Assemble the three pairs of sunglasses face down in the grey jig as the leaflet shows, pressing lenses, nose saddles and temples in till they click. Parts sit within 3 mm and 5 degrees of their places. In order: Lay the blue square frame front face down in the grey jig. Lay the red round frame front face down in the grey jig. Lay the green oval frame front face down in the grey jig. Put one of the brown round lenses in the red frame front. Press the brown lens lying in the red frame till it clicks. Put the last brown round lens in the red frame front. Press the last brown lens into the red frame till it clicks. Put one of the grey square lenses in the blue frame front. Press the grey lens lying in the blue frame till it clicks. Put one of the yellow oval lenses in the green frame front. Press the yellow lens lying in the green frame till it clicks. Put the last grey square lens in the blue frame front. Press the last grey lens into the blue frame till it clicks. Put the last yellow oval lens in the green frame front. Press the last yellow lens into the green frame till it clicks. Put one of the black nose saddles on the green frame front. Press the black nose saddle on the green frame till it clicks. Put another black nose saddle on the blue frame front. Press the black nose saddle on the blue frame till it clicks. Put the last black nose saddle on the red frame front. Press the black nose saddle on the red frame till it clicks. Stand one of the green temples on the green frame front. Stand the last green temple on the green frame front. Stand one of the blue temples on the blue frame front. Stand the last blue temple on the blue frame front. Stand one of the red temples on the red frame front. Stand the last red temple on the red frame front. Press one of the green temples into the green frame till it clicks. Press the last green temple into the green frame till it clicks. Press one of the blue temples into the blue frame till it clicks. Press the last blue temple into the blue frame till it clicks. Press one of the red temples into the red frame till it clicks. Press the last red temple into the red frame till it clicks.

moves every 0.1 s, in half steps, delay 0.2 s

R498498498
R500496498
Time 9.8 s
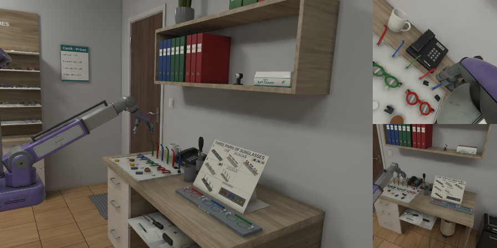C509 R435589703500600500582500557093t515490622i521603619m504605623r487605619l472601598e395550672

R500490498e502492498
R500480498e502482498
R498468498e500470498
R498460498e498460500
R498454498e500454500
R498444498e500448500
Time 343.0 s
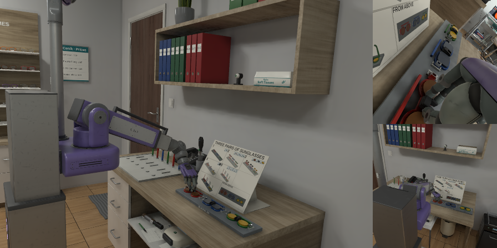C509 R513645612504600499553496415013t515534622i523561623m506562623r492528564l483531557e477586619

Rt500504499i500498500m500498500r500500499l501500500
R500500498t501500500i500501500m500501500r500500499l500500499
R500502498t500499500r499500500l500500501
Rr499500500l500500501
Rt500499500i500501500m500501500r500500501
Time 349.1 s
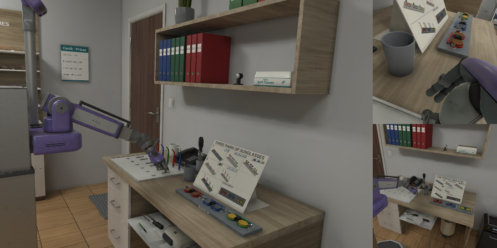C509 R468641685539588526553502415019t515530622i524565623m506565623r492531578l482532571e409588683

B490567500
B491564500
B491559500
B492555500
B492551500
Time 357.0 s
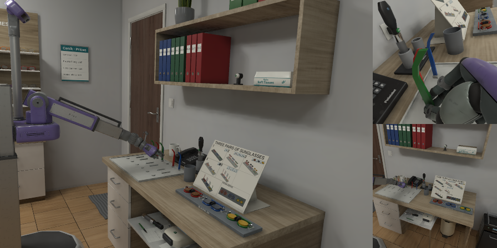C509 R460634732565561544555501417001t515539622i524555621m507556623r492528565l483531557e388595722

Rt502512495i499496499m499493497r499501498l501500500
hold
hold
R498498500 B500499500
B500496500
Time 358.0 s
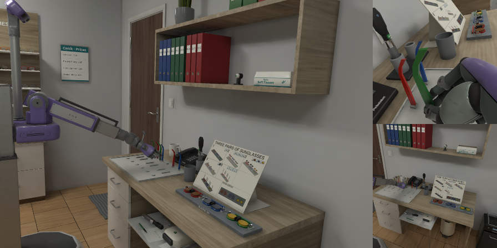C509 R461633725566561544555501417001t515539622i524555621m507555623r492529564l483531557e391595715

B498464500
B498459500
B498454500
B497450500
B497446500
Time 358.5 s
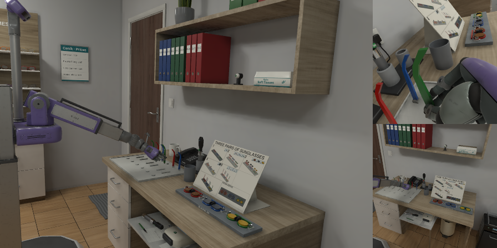C509 R471633709566561544555501417001t515539622i524555621m507555623r492529564l483531557e401595698

B497442500
B497439500
B497436500
B497433500
B497431500
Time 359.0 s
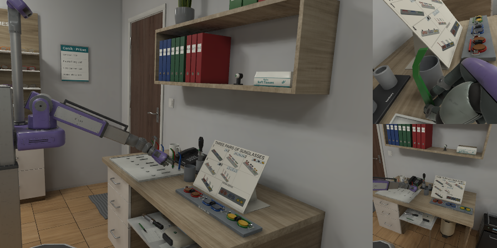C509 R487633684566561544555501417001t515539622i524555621m507555623r492529564l483531557e418595671

B496428500
B496427500
B496426500
B496425500
B496423500
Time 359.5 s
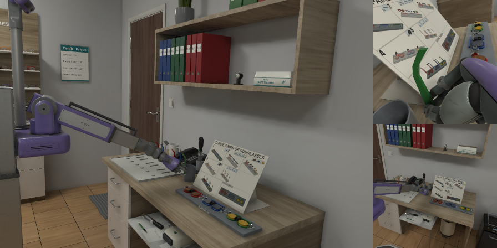C509 R507633652566561544555501417001t515539622i524555621m507555623r492529564l483531557e438595639

B496423500
B496424500
B496425500
B496426500
B496426500
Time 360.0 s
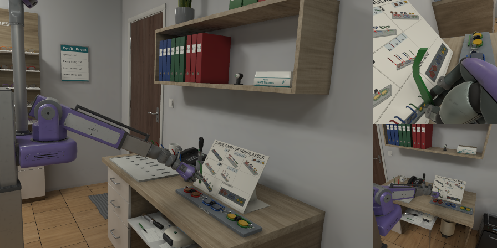C509 R528633617566561544555501417001t515539622i524555621m507555623r492529564l483531557e459595605

B496429500
B497431500
B497433500
B497435500
B496440499
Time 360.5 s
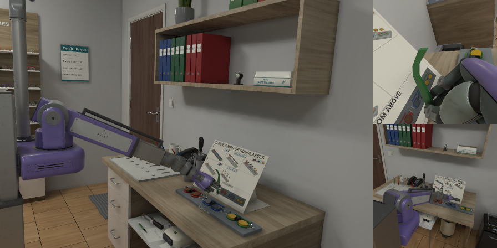C509 R548633585566561544555501417001t515539622i524555621m507555623r492529564l483531557e479595572

B497443499
B497446500
B498450500
B498456500
B498460500
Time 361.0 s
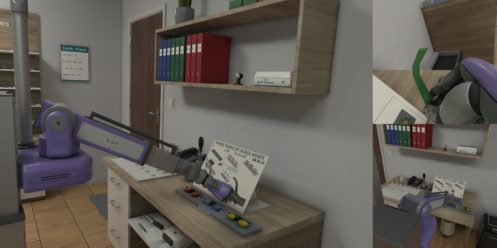C509 R565633558566561544555501417001t515539622i524555621m507555623r492529564l483531557e495595547

B498464500
B498469500
B498475500
B499480500
B500485500
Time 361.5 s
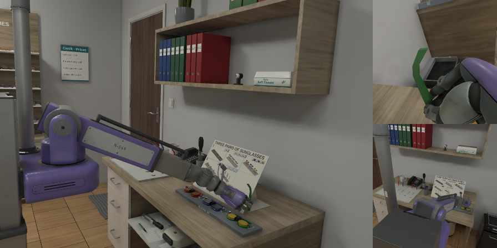C509 R575633541566561544555501416001t515539622i524555621m507555623r492529564l483531557e504595532

B500490500
hold
hold
hold
hold
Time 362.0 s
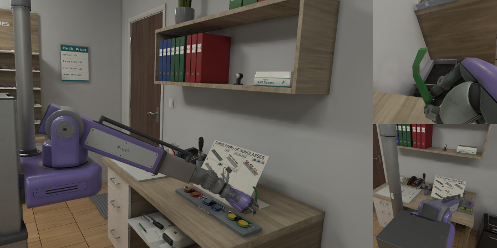C509 R578633537566561544555501416001t515539622i524555621m507555623r492529564l483531557e507595528

hold
R485498481
R466498461
R446502439500502500500
R435508431
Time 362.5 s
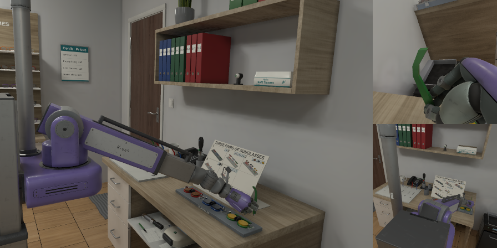C509 R576633535566561544555501416001t515539622i524555621m507555623r492529564l483531557e504594525

R442514439500504500500i499497499
R457514458
R476510477
hold
hold
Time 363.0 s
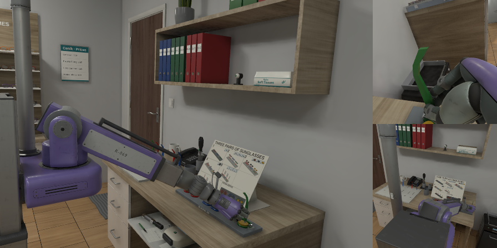C509 R564636522567561543553501416001t515539622i524556621m507555623r492529564l483531557e492596515

hold
hold
R519500508498500500500
R538502517496498499500
R543504520496498497500
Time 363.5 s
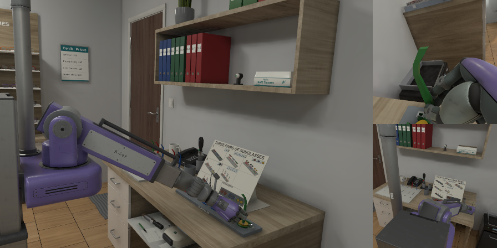C509 R564636522567561543553501415001t515540622i524556621m507555623r492529564l483531557e493596516

R534504514
R519504508
R509506504
R502512500
R500514500
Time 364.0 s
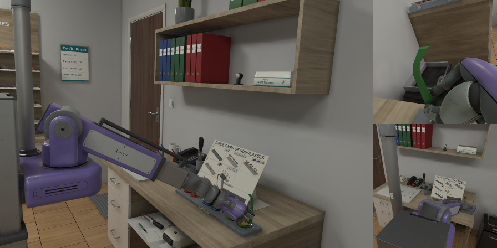C509 R571637525567561542554499416001t515540622i524556621m507555623r492529564l483531557e500598519

hold
hold
hold
R500500498t501508497i500497499m499495497r500500499
R500502498t500503499i500499500m500498499l501500500
Rt500499500i500501500m500501500r499500500l499500500
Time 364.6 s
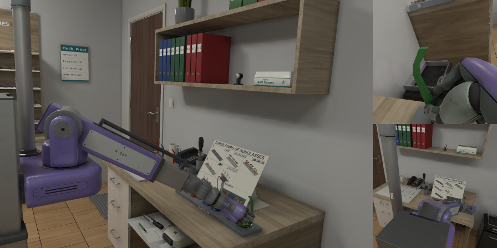C509 R571639525567561542554499416001t515539622i524556621m507555623r492529564l483531557e500600519

R498502500r499500500l500500501
Rt500499500i500501500m500501500r500501500l501500500
R496498497i500501500m500501500r501500500l501500500
R482496489t500497500i500503501m500503500
R467494480t500494500i500506501m500507500r500500503l500500502
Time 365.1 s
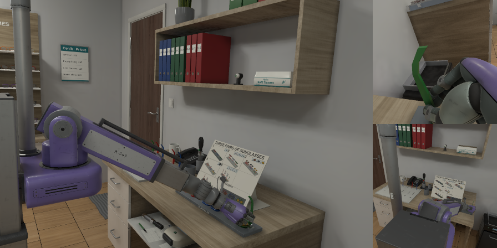C509 R571640525567561542554499416005t516537622i524557622m507557623r492529565l483531556e500600519

R461494481t500493500i500507501m500507500r499499506l500500506
R465494492r499501509l500501510
R467490516l500501506
R466488539502500502500r500502505
R472490544r500501503l500500504
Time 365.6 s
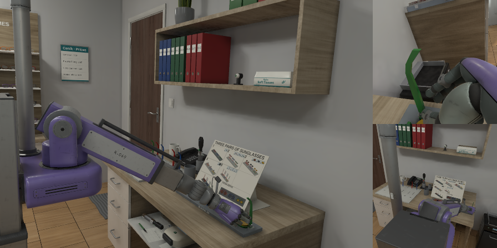C509 R564639523567561542554499416019t515530622i524565623m507565623r492529573l482531564e492599517

R480494531r500501503l500501506
R491496517
hold
hold
hold
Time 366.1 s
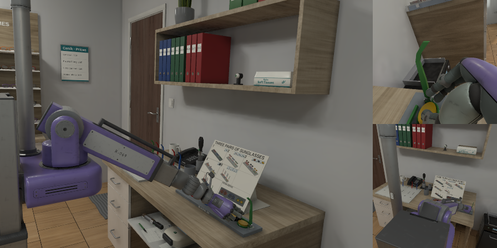C509 R559637530566562542554500416020t515530622i524565623m507565623r492531578l482532570e489597522

hold
B500502500
B500506500
B501511500
B501516500
B502520500
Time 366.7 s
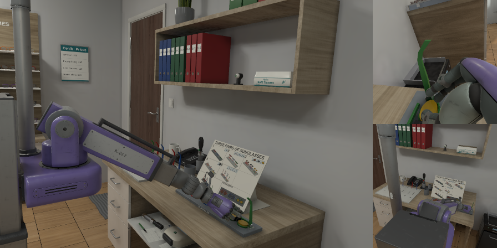C509 R558637532566562543554500416020t515530622i524565623m507565623r492531578l482532570e488597524

B502525500
B502529500
B502534500
B503538500
B503542499
